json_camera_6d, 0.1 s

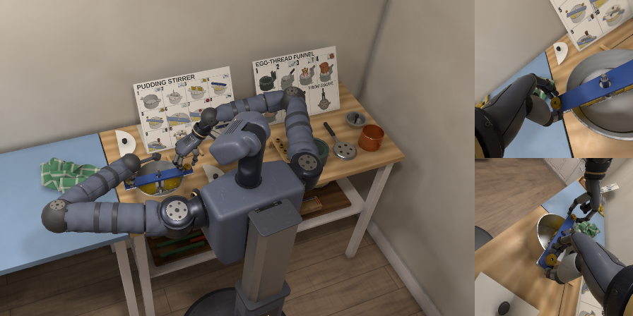R -193 28 1901, -5 69 72, -87 33 -38, 32, tips 15 23 125, 24 70 125, 6 70 125, -10 40 66, -21 39 60. L -404 82 1832, -6 69 72, 47 65 -59, 32, tips 15 -23 124, 24 -70 125, 7 -70 125, -10 -40 66, -22 -39 59. Base. Camera 1520, 6 -69 -72
{"right": {"position": [-0.193, 0.028, 1.901], "rotation": [0.497, 0.644, -0.581, -0.866, 0.327, -0.377], "gripper": 0.032, "thumb": [0.015, 0.023, 0.125], "index": [0.024, 0.070, 0.125], "middle": [0.006, 0.070, 0.125], "ring": [-0.010, 0.040, 0.066], "little": [-0.021, 0.039, 0.060]}, "left": {"position": [-0.404, 0.082, 1.832], "rotation": [0.879, -0.309, 0.364, 0.474, 0.654, -0.590], "gripper": 0.032, "thumb": [0.015, -0.023, 0.124], "index": [0.024, -0.070, 0.125], "middle": [0.007, -0.070, 0.125], "ring": [-0.010, -0.040, 0.066], "little": [-0.022, -0.039, 0.059]}, "base": [0.000, 0.000, 0.000]}

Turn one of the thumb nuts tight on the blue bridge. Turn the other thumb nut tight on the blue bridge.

{"right": {"position": [-0.194, 0.029, 1.900], "rotation": [0.772, 0.489, -0.405, -0.633, 0.536, -0.559], "gripper": 0.032, "thumb": [0.015, 0.023, 0.125], "index": [0.024, 0.069, 0.125], "middle": [0.006, 0.070, 0.125], "ring": [-0.010, 0.040, 0.066], "little": [-0.021, 0.039, 0.059]}, "left": {"position": [-0.404, 0.082, 1.832], "rotation": [0.670, -0.510, 0.539, 0.740, 0.515, -0.433], "gripper": 0.032, "thumb": [0.015, -0.023, 0.124], "index": [0.024, -0.071, 0.125], "middle": [0.007, -0.070, 0.125], "ring": [-0.010, -0.040, 0.066], "little": [-0.021, -0.039, 0.059]}, "base": [0.000, 0.000, 0.000]}
